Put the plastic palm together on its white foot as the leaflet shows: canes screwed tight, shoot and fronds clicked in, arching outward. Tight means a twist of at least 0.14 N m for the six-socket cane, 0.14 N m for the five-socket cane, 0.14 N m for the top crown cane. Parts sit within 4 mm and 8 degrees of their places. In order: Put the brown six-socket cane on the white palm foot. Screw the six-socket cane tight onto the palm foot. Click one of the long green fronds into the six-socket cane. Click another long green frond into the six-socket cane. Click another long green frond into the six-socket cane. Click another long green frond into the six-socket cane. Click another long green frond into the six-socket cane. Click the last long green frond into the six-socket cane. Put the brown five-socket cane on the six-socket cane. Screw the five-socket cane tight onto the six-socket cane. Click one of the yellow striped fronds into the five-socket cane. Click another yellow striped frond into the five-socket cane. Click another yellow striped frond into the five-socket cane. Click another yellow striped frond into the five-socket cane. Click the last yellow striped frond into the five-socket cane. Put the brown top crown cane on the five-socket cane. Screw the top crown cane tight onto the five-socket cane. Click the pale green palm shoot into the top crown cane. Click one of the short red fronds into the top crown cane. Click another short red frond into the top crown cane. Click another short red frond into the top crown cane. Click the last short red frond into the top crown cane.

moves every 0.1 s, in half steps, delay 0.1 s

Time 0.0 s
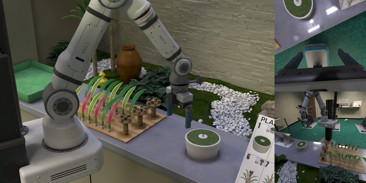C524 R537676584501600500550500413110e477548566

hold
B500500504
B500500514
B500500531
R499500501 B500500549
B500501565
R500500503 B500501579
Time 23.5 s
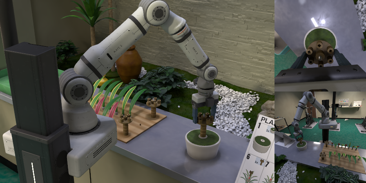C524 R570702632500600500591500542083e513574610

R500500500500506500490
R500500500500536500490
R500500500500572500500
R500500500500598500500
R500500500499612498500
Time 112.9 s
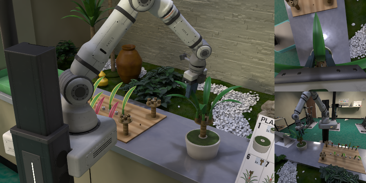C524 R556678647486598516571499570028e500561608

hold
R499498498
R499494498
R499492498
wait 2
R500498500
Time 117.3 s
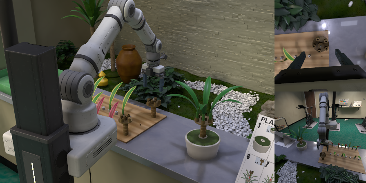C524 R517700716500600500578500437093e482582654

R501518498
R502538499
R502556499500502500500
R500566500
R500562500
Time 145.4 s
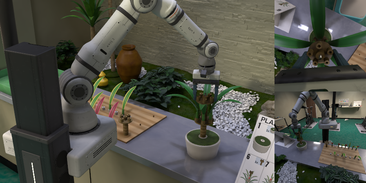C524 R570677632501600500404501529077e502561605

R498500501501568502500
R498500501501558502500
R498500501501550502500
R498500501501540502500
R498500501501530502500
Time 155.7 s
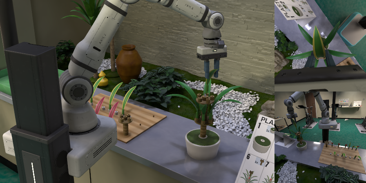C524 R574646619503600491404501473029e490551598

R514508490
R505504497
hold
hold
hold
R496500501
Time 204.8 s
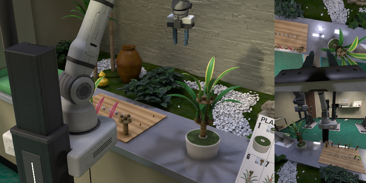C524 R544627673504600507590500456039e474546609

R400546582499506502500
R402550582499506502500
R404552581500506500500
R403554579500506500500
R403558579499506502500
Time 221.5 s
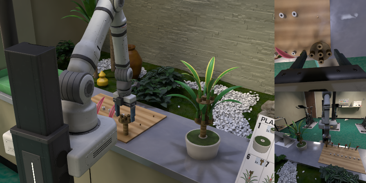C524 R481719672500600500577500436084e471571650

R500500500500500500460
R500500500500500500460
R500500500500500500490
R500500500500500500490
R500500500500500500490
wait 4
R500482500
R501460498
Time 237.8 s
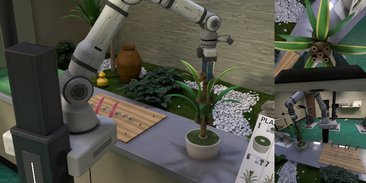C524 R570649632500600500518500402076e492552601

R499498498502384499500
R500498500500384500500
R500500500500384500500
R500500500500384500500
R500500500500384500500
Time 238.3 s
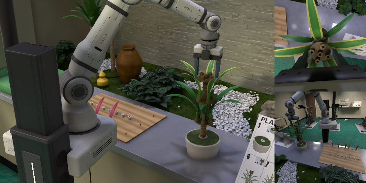C524 R570649632500600500594500467076e491552601

R500500500500386500500
R500500500500392500500
R500498500500402500500
R500500500500428500500
R500500500500466500500
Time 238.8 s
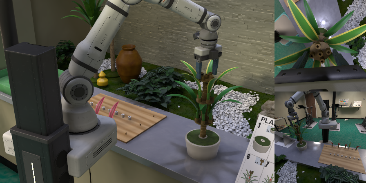C524 R570649632500600500581500558076e491552601

hold
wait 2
R500500500500500500460
R500500500500500500460
R500500500500500500460
R500500500500500500460
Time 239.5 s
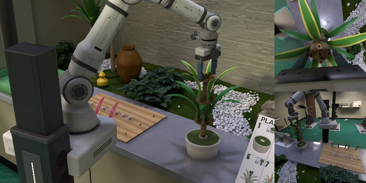C524 R570649632500600500576500565075e491552601

R500500500500500500490
R500500500500500500490
R500500500500518500490
R500500500500552500500
R500500500500584500500
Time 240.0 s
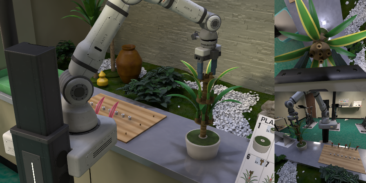C524 R570649632500600500582500557069e491552601

R500500500500604500500
R500500500500612500500
R500500500500614500500
R500500500500616500500
R500500500500616500500
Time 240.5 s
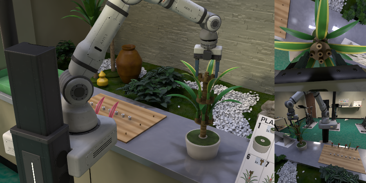C524 R570649632500600500594500465069e491552601

R500500500498616501500
R502500499498616501500
R502500499498614501500
R501500498498614499500
R501500498498616499500
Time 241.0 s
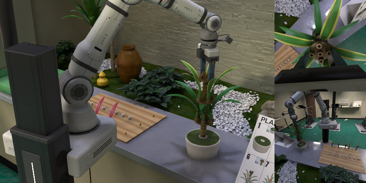C524 R570649632500600501516501401069e492553601

R501500498498616499500
R501500498498616501500
R501500498498616501500
R499500498498616501500
R499500498496614501500
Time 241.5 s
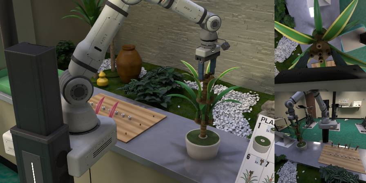C524 R570650632500600501422501437069e491552601

R499500498496614501500
R499500498498616501500
R499500498499616502500
R499500498499616502500
R499500498499606502500
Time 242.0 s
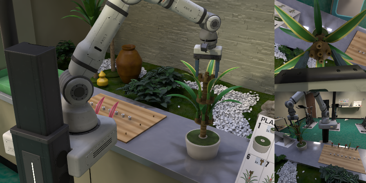C524 R570650632501600500407501537069e491552601

R499500498501590502500
R499500498501562502510
R499500498501530502507
hold
R498500501500500500500
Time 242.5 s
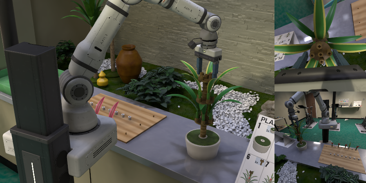C524 R570650632500600500442500582079e491552601

R499500502500484500500
R500500500500456500500
R502500499500426500500
R500500500500402500500
R498498501502390499500
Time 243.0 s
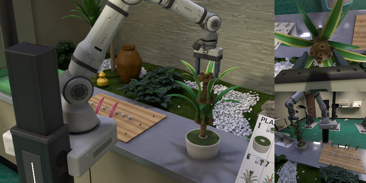C524 R570650632500600500416500554076e492552601

R500498500502386501500
R500500500501386502500
R500500500500386500500
R500500500500386500500
R500498500500386500500
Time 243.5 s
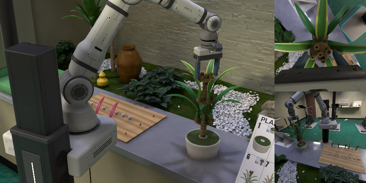C524 R570650632500600500411500455076e491552601

R500500500500386500500
R500500500502386499500
R500500500501402502500
R500500500501432502500
R500500500500454500500
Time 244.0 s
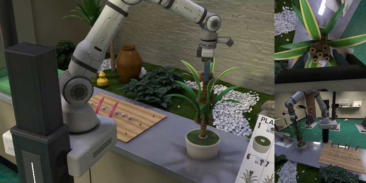C524 R570650632500600500485500401076e492552601

R499498498500462500500
R499498498500462500500
R500500500500462500500
R500500500500446500500
R500500500500416500500
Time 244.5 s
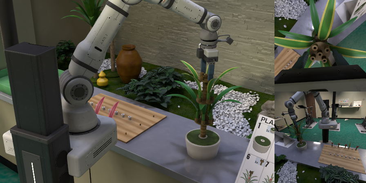C524 R570650632500600500523500403076e492552601

R500500500500394500500
R500500500502388499500
R500500500502386499500
R500500500500386500500
R500500500500386500500
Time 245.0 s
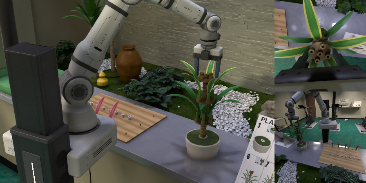C524 R570650632500600500593500463076e491552601

R500500500500386500500
R500500500500392500500
R500500500500402500500
R500498500500430500500
R500498500500466500500
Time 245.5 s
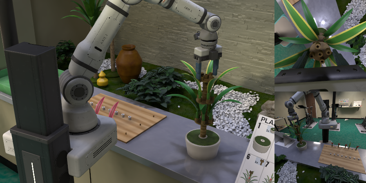C524 R570650632500600500584500554076e492553601

hold
hold
R500500500500502500460
R499500498500502500460
R499500498500500500460
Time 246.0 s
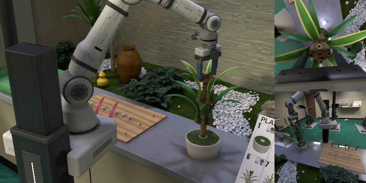C524 R570650632500600500580500561076e492552601

R500500500500500500460
R500500500500500500490
R500500500500500500490
R500500500500506500490
R498500501500534500500
R498500501500568500500
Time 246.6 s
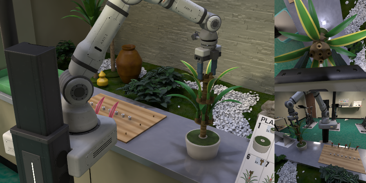C524 R570650632500600500580500559069e492553601

R498500501500594500500
R500500500500606500500
R500500500500612500500
R500500500500614500500
R500500500500614500500
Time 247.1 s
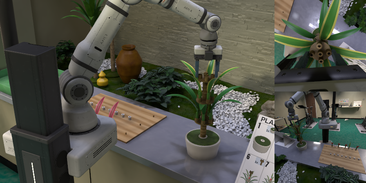C524 R570650632500600500598500482069e491552601

R500500500498614501500
R500500500498614501500
R500500500498614501500
R499500498498614499500
R499500498498614501500
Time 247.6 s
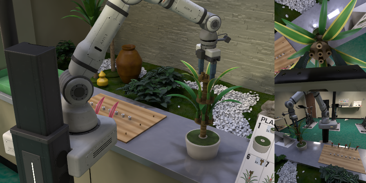C524 R570650632500600501534501406069e492552601

R499500498498614501500
R499500498498614501500
R499500498498614501500
R499500498498614501500
R499500498496610501500
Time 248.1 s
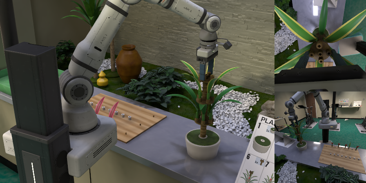C524 R570650632500600501436501423069e491552601

R499500498496604501500
R499500498499596502500
R499500498499588502500
R499500498499580502500
R499500498499570502500
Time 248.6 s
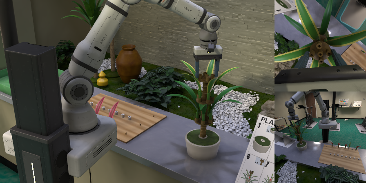C524 R570650632501600500400501504069e491552601

R499500498499560502500
R498500499499550502500
R498500499501538502500
R498500499501530502500
R499500498501524502500
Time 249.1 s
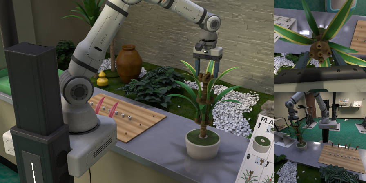C524 R570650632501600500415501553069e491552601

R499500498501520502500
R498500499501512502500
hold
hold
R499500498501500502510
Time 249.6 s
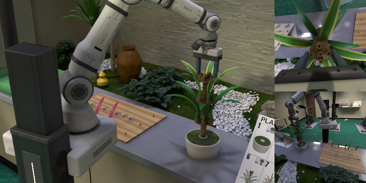C524 R570650632501600500423501564069e491552601

R499500498501500502507
hold
hold
R498496501
R500480500
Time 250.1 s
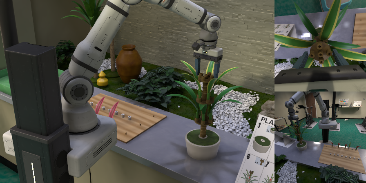C524 R570650632500600500423500564076e492552601

R498460501
R493434504500492500500
R482416511500482500460
R459420523500472500460
R431438537500466500460
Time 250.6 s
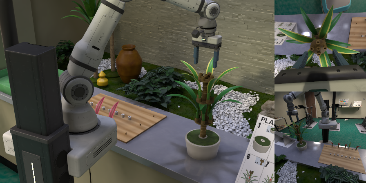C524 R567635633500600500418500557076e487549600

R406466552500456500500
R388488561501450502465
R380508563501444502500
R380522563500440500500
R382530562500438500500
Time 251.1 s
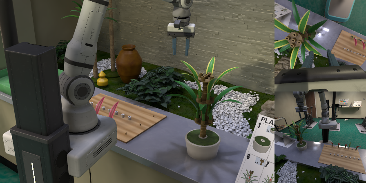C524 R540630648500600500401500516036e469542599

R384536564501436502500
R386542563501432502500
R386546561501432502500
R388546561501430502500
R390548560501428502500
